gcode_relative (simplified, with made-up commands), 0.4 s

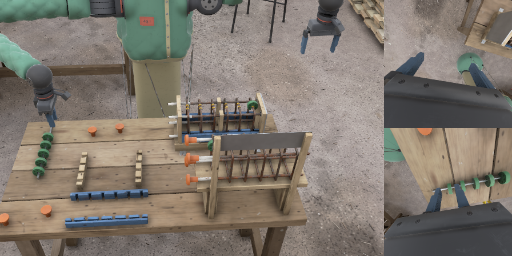R 609 -439 108, 0 1 -100, 100 -6 0, 32. L 555 604 330, 0 0 -100, 0 -100 0, 110. Base. Camera 1837 -67 1154, -73 10 -68, 13 99 2

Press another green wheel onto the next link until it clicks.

T1 G91 G1 X-2.5 Y-31.8 Z-28.0
